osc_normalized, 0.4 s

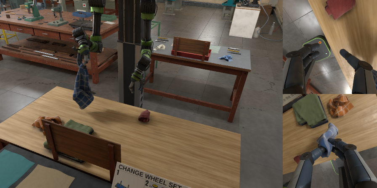R 580 -77 1170, 38 0 -92, -29 -95 -12, 0, tips 0 -8 145, 12 3 147, -12 3 147. L 416 275 973, 0 0 -100, 87 -50 0, 52, tips 0 35 145, 12 -34 146, -12 -35 146. Base. Camera 1743 806 1832, -80 -29 -53, -36 93 3

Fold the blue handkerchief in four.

[0.055, 0.017, 0.249, 0.012, -0.093, -0.030, 1.00, 0.000, 0.000, 0.000, 0.000, 0.000, 0.000, 0.000, 0.000, 0.000, 0.000, 0.000, 0.000, 0.000, 0.000, 0.000, 0.17, 0.000, 0.000, 0.000, 0.000, 0.000, 0.000, 0.000, 0.000, 0.000, 0.000, 0.000, 0.000]
